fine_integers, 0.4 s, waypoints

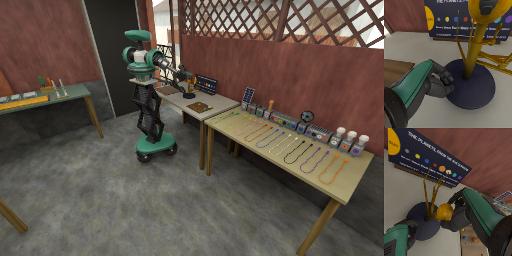R 480 -259 1012, 0 2 -100, 82 -58 -1, 27, tips 13 17 124, 15 74 125, 7 44 65, -9 41 58, -21 41 53. L 453 -198 841, 14 -52 -85, -97 -26 0, 6, tips 15 -36 124, 24 -57 125, 6 -58 125, -10 -41 66, -22 -39 60. Base. Camera -1255 -1617 1659, 68 51 -53, 60 -80 -1
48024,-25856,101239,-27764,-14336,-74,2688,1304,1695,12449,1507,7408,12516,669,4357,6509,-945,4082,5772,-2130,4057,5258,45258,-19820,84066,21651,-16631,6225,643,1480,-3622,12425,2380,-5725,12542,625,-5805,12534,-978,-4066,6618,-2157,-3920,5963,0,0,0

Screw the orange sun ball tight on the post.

48494,-25757,101275,-25011,-18892,26,2915,1363,1493,12456,1544,7639,12525,669,4357,6665,-946,4074,5894,-2130,3960,5351,45322,-19587,82848,21706,-16555,6028,1463,1534,-3608,12499,2406,-5703,12602,628,-7406,13180,-979,-4067,6627,-2118,-3921,6010,2,11,2
